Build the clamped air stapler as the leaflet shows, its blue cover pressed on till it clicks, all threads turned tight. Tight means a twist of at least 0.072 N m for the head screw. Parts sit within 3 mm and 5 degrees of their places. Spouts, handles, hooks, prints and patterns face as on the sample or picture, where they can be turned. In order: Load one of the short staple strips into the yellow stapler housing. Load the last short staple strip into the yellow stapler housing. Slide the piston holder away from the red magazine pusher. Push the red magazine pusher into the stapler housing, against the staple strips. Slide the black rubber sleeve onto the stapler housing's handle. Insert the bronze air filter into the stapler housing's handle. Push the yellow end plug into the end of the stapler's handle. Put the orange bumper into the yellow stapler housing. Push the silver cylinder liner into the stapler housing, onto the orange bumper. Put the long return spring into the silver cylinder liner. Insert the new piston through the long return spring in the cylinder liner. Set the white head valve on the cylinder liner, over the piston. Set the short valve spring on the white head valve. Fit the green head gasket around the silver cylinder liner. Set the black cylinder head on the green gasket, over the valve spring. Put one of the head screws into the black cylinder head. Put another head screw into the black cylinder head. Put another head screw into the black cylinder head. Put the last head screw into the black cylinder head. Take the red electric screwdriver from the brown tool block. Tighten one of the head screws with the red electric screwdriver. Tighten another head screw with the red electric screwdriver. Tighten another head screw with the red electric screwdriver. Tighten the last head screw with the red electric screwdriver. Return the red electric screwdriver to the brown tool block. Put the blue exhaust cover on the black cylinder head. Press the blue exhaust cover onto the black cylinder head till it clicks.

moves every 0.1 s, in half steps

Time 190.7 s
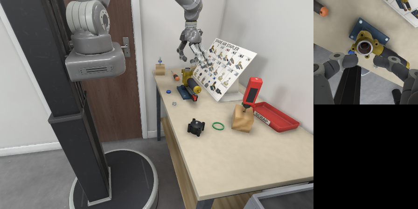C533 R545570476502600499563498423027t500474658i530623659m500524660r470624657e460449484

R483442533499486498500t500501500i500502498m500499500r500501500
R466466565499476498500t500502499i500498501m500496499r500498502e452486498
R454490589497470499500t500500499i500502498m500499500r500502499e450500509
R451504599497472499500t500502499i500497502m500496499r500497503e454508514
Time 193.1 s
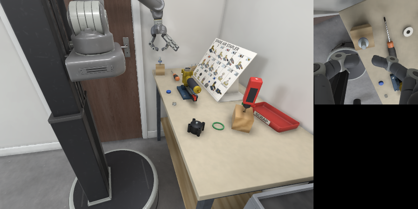C533 R506575552507600498597493476022t500476658i530625657m500521660r470622659e431463497

R502542499
R500552500
R500548500e502528516
R500536500e501522513
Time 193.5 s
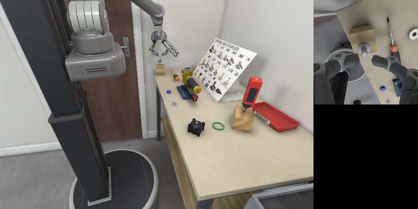C533 R506585552507600498597493476022t500476658i530625657m500521660r470622659e432469500

R500526500e504516509
R502522499e505512507
R502516499e504510505
R500508500e501504502
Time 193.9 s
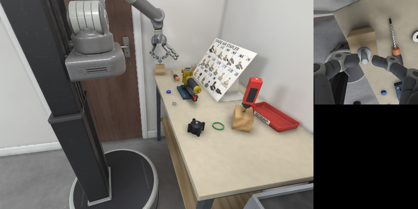C533 R507590552507600498597493476022t500476658i530625657m500521660r470622659e433472502

hold
hold
hold
Rt500505500m500495500r500502498
hold
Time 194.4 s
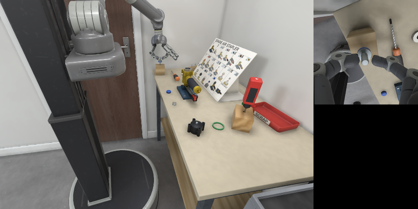C533 R506590552507600498597493476022t500476658i530625657m500521660r470622659e433472502

Rt500505500m500495500
Rt500504500m500495500r500503497
Rt500503500m500495500
Rt500499499m500499499
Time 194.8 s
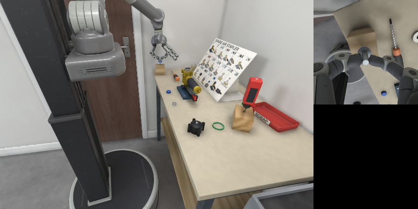C533 R506590552507600498597493476010t500481659i530625657m500515661r470621661e433472502

Rt500508494i500496503m500485491r500502498
Rt500518488i500493506m500471479r500499501
Rt500524483i500493506m500464470r500495504
Ri500492506m500466472r500493505
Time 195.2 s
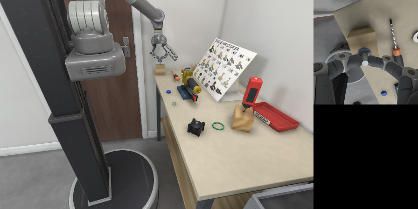C533 R506590552507600498597493476007t500482657i530619662m500513658r470618663e433472502

Rt500525483i500492506m500464471r500492506
Ri500492506r500492505
Ri500492505r500492505
Ri500492505r500493504
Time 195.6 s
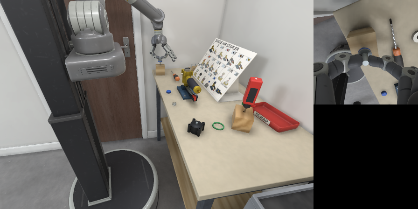C533 R506590552507600498597493476007t500483657i530610669m500513659r470608670e433472502

Ri500492505r500493504
R501494497i500492505r500493504
R501484497
R500474500
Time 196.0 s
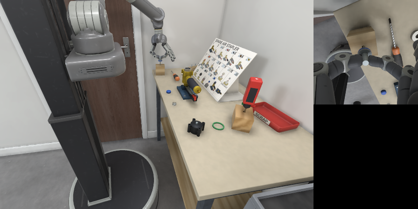C533 R507588552507600498597493476007t500483657i530600675m500513659r470600674e433471501

R500472500m500463470r500497501
R500472500
R500474500
R500474500r500497501
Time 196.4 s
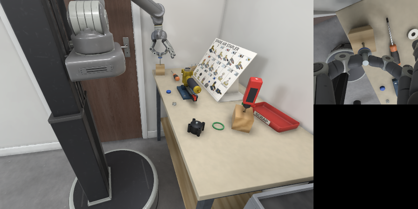C533 R507582552507600498597493476007t500483657i530599675m500513659r470597675e432467500

R500474500
R500472500
R500474500
R500474500
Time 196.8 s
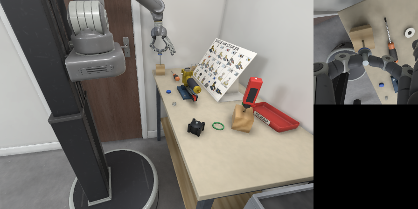C533 R506576552507600498597493476007t500483657i530599675m500513659r470595676e432464498

R500474500
R501468497e495488493
R503460492501498502500e496484491
R511450478501494502500e503470480
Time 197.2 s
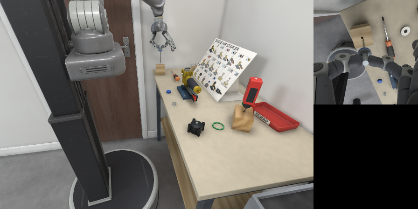C533 R507570551507600499597493477007t500483657i530599675m500513659r470595676e431461496

R522442457498490501500e509454468
R532442435498488501500e515446462
R540448422498488501500
R544456416498488501500
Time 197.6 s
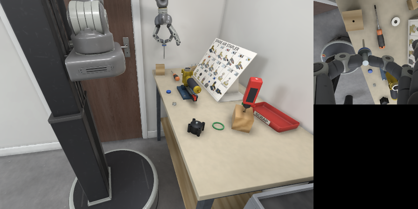C533 R514557536507600499599493486007t500483657i530599675m500513659r470595676e434450488

R547460412498488501500
R546466411498488501500
R545470409498488501500e527462459
R545474409498488501500e525468460
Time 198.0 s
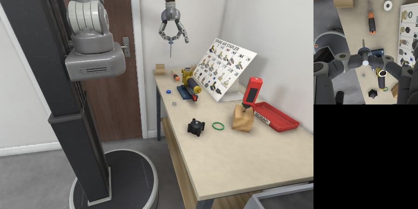C533 R525550516506600499600494496007t500483657i530599675m500513659r470595676e440439478

R548476410500490500500e529470460
R549480407498490501500e532472461
R547482406498488501500e533476463
R547488408498488501500
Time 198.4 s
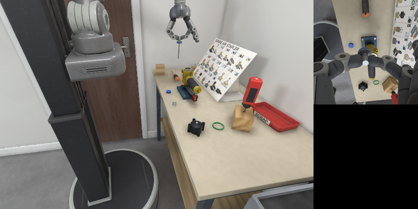C533 R535545496506600500600494505007t500483657i530599675m500513659r470595676e447433468

R547494408498488501500
R545502413498486501500
R539512424500486500500
R528524446500488500500
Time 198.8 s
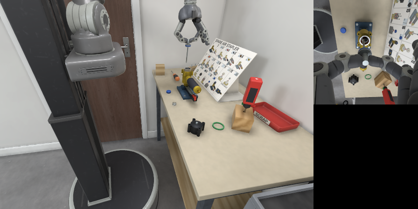C533 R544546480505600500599495514007t500483657i530599675m500513659r470595676e455430462

R513530473
R504524494
R500510500
hold
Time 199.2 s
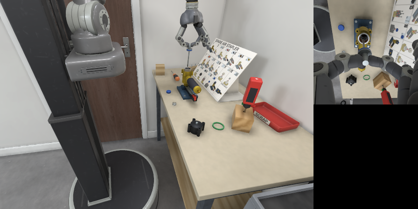C533 R546551476505600500598495517007t500483657i530599675m500513659r470595676e459431463

hold
hold
R500512500499500498500
R499524498e501508514
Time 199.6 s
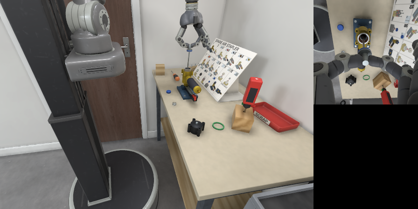C533 R546553476506600500598494517007t500483657i530599675m500513659r470595676e459431463

R497532499501500497500e505512517
R500536500
R500544500
R499550498
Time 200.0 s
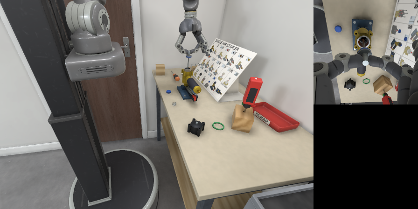C533 R546562476507600500598493517007t500483657i530599675m500513659r470595676e461434467

R500554500
R500552500
R500548500
R500542500
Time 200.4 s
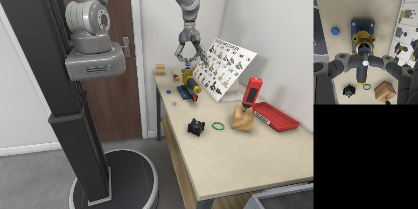C533 R546572476507600500598493517007t500483657i530599675m500513659r470595676e466439471

R499530498
R499520498
R498514501
R500510500
